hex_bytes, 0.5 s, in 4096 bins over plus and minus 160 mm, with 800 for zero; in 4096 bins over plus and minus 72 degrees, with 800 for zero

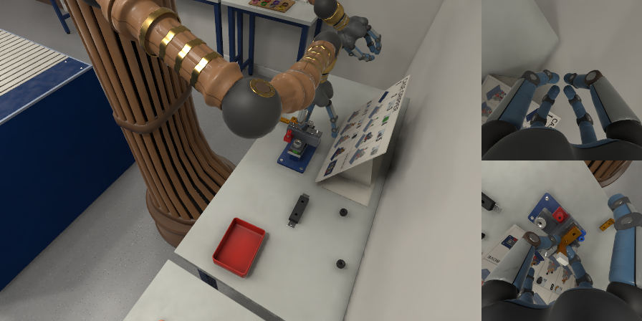R 225 687 739, -5 100 1, 52 2 86, 14, tips 0 -16 178, 116 0 177, 0 17 178, -116 0 177. L 531 607 1055, 79 60 -8, 32 -29 90, 19, tips 0 19 179, 20 0 179, 0 -19 179, -19 0 179. Base. Camera 845, 0 78 63, 100 0 0

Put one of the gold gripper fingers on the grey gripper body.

80080283C800800800FFF80080080080080080080B80E809800800800800800800800800800E6B800800800800800800800800800800800800800800800
